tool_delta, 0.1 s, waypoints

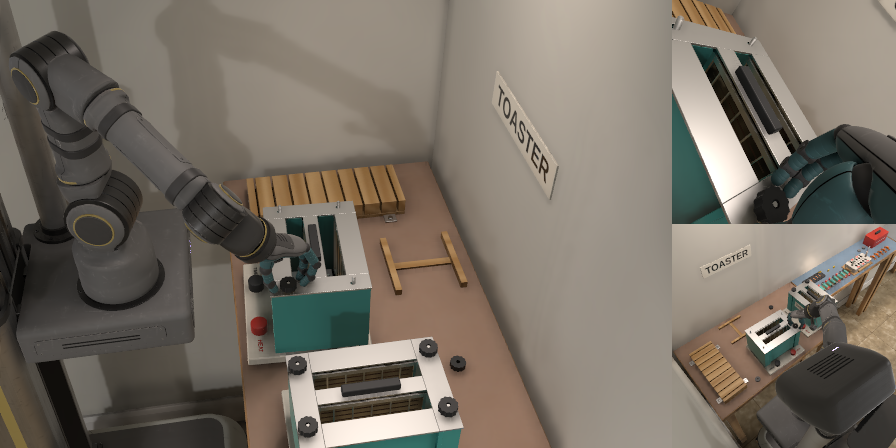R -70 842 841, 0 100 0, 87 0 50, 33, tips 13 17 105, 18 62 105, 3 62 105. Base. Camera 1009, 0 65 76, 100 0 0

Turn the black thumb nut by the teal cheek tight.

R499500500500499501494t500505500i500496500m500497500 B500500500
